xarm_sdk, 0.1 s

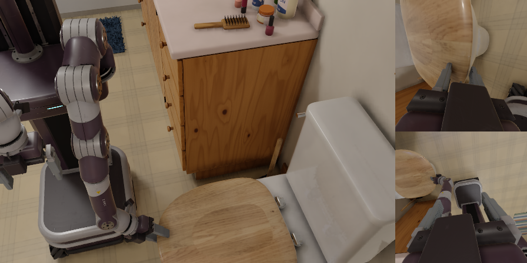R 411 44 946, 0 0 -100, 0 -100 0, 94. L 395 292 449, 13 68 -73, -13 -71 -69, 44. Camera 895 293 1604, -62 16 -77, 24 97 1
right.set_servo_cartesian([411.1, 44.2, 946.4, 179.9, 0.1, 0.0])
right.set_gripper_position(850)
left.set_servo_cartesian([394.7, 292.3, 448.9, -136.6, -0.1, -10.7])
left.set_gripper_position(396)

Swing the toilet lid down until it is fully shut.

right.set_servo_cartesian([411.3, 44.4, 946.4, 179.9, 0.0, 0.0])
left.set_servo_cartesian([390.7, 274.1, 448.8, -136.6, 0.0, -10.7])
left.set_gripper_position(568)
